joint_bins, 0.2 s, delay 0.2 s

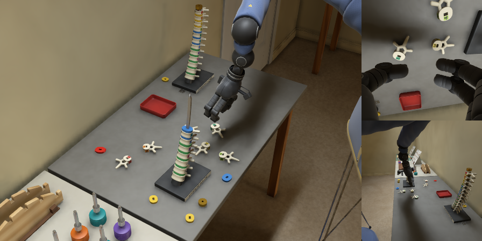R joints 114 52 -126 136 -65 -18 111, 602 -276 128, 28 0 -96, 51 84 15, 43, tips 0 -34 159, 15 32 160, -15 32 160. Torso joints 622. Base. Camera 597 1093 1183, 8 -78 -62, -99 -11 0

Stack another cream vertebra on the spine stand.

111 129 133 120 118 121 156 73 128 128 128 128 128 128 128 128 128 129 128 128 128
